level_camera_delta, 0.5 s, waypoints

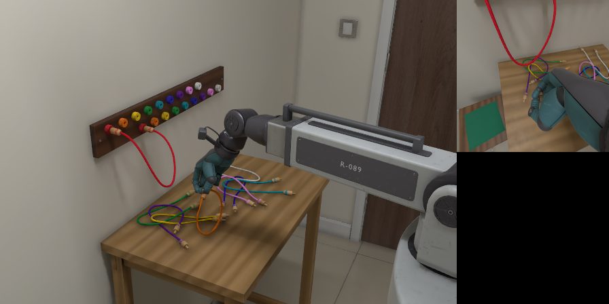R -71 613 1069, -26 85 -46, -39 34 85, 0, tips 14 42 101, 20 55 102, 7 32 69, -8 29 64, -17 31 56. Base. Camera 784, 0 42 91, 100 -1 0

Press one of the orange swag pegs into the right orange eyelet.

R501500501500500500501t506519480i503486491m500500500r500500499l500500500 B499511500
